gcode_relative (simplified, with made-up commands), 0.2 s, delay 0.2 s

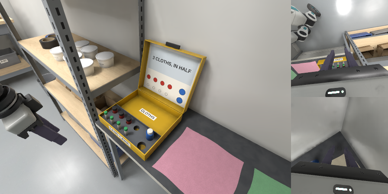R 115 -799 84, 6 -38 -92, -99 -16 0, 40. L 396 296 164, 20 -17 -97, 63 77 0, 43. Base. Head 3 41. Camera 154 4 551, 75 4 -66, 5 -100 0

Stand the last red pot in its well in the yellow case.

T1 G91 G1 X-0.2 Y-0.1 Z-3.1
